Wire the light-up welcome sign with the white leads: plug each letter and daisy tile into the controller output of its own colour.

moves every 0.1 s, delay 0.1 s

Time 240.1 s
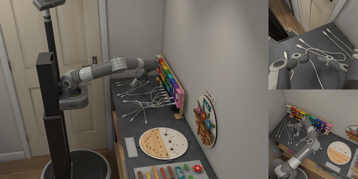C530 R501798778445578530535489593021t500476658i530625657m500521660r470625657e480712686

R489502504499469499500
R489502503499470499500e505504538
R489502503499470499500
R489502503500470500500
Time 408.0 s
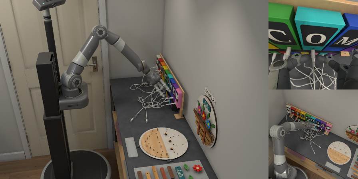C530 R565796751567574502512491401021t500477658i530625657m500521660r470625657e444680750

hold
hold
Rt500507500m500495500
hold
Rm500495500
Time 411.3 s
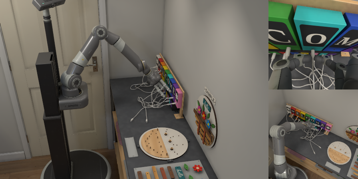C530 R565796751567574502513491401005t500484657i530624658m500512659r470621660e444681750

R510500499
R510501499r500506494
R509501499i500506494
R508501499
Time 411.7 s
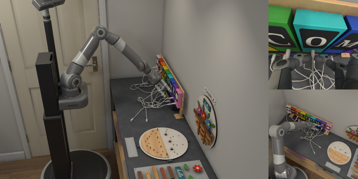C530 R566796751567574502512491401005t500484657i530624658m500512659r470621660e444682753

Ri500506494r500506494
Ri500501499
R508501499i500498502r500506494
hold
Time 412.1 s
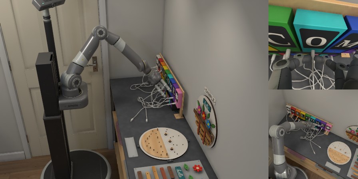C530 R566796751567574502512491401005t500484657i530627654m500512659r470622659e444682752

R507501499t500514491m500479486r500505496
R505500499t500505497i500501499m500492496r500501499
R502500499t500499500i500502498m500500501r500499501
R501500499t500498500m500502500
R500499500t500497500m500504500r500498502
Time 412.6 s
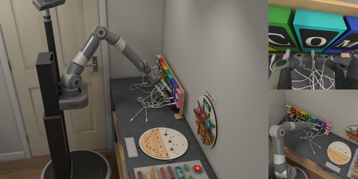C530 R566796751567574502512491401005t500483657i530626655m500512659r470624658e444681751

R493495499500500501500t500496500m500505500r500499501
R485489498500500503500t500494500i500499501m500507500r500501499
R478484497499500505500t500496500m500506501
R474483496499500507500i500498502r500502498
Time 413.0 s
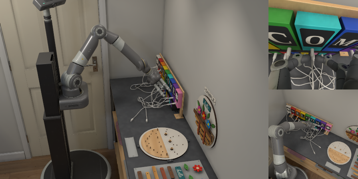C530 R563793751566575502512492401015t500479657i530627655m500517659r470622659e440680754

R471483494498498509500
R469483490498494511500r500503497
R469486487498488511500
R471490484498481508500
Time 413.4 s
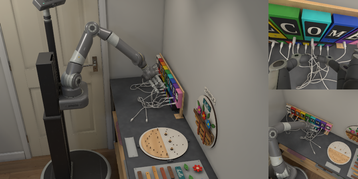C530 R550786748556583503518491402021t500477657i530625656m500521660r470622660e428677758

R475495482498475506500r500504496
R478497482498471504500
R479497482499469503500e504486457
R479497482499468502500r500503497e505491466
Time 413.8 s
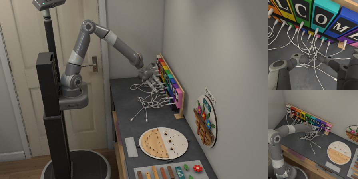C530 R539783741545588517552490415021t500476657i530625657m500521660r470622660e427666739

R479497482499468502500e506495473
R480498482499469502500e508498479
R481499482499469502500
R483499483499469502500
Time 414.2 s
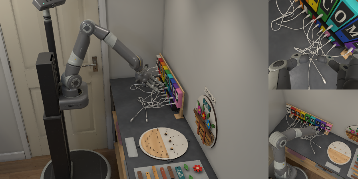C530 R529782733530589534585490449021t500476657i530625657m500521660r470621660e429663726

R486501484500469501500r500503497
R489504485501469501500
R493506486501468501500
R495507488502468500500r500503497
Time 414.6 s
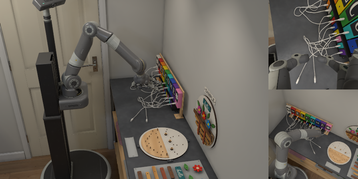C530 R522782726511590543599491494021t500476657i530625657m500521660r470620661e436665721

R496508488503469501500
R496507488503469502500r500503497
R497508489502469501500r500503497
R496508489502469501500r500503497e525518495
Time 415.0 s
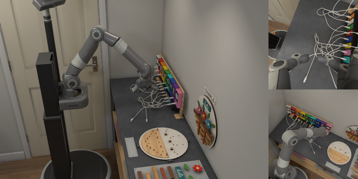C530 R519786720485588545588491547021t500476657i530625657m500521660r470618662e451673715

R495507489502469502500r500507494e524519497
R496508490502469502500
R496508490501469502500r500508493
R495507490501469502500r500503497
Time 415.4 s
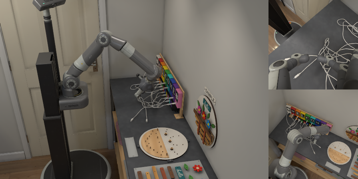C530 R517789716466586537561490579021t500476657i530625657m500521660r470622660e458679714

R495507491501469503500
R496508490500468503500
R496508490500468502500
R494508491500469502500
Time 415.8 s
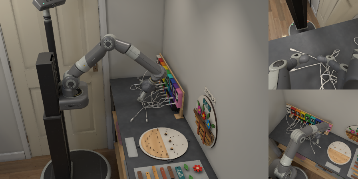C530 R514792711449584517517490598021t500476657i530625657m500521660r470625657e464685713

R493507491500469503500e503505513
R494507491499469503500
R494508490498469502500
R493508490498469502500
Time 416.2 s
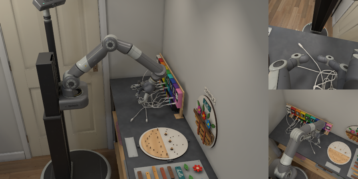C530 R511795706444582491469489595021t500476657i530625657m500521660r470625657e466687717

R493508490499470502500
R494510491499472502500
R494515491498477501500
R493521491498483501500
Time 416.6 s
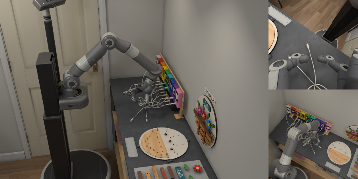C530 R509799701452580465431489571021t500476657i530625657m500521660r470625657e463685722

R493527491499490500500
R494532492500495500500
R496524494
hold
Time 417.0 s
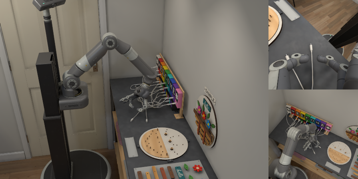C530 R505813696458579456419489557021t500476657i530625657m500521660r470625657e465688723

hold
hold
R500500500
R499503497
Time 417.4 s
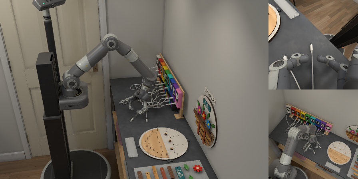C530 R505813696458579456419489557021t500476657i530625657m500521660r470625657e465688723

R494510490500497500500
R490517486500495500500
R490519487500495500500
R493517490500496500500
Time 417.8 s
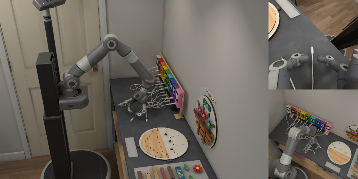C530 R503818693460579454417489554021t500476657i530625657m500521660r470625657e466688722

R496515494
R498513497500498499500
hold
hold
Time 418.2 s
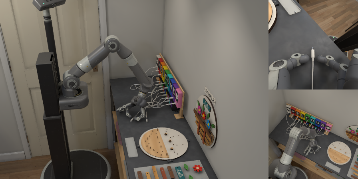C530 R501825689462579452414490551021t500476657i530625657m500521660r470625657e468691722

Rt500500501
R500501500
Rt500504501m500495500
Rt500504501
Rt500504501m500495500
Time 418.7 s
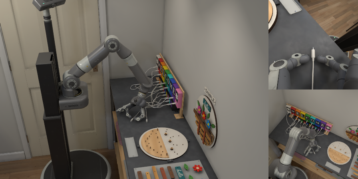C530 R501825689463580452414490550019t500477657i530625657m500520660r470625657e468690722

Rt500503501m500495500
Rt500503500m500495500
Rt500503500m500495500
Rt500504500m500495500
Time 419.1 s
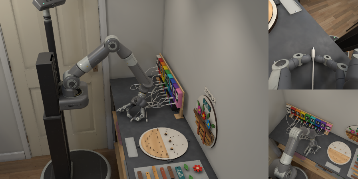C530 R501825689463580452414490550009t500481658i530625657m500514660r470625657e468690722

Rt500504500m500501500
R499501500t500500499m500498499
Rt500507496i500497503m500486492r500495504
Rt500513492i500493506m500475484r500493506
